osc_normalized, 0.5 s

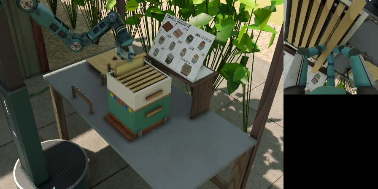R 466 -335 384, 0 -23 -97, 3 97 -23, 19, tips 0 -26 154, 12 7 149, -12 7 149. Base. Camera -522 -1620 1360, 52 61 -61, 77 -64 1

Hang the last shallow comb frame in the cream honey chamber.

[0.002, -0.007, -0.286, -0.006, -0.007, 0.013, 0.92, 0.000, -0.013, 0.012, 0.018, 0.009, 0.008, -0.011, 0.009, 0.013, 0.000, 0.000, 0.000]
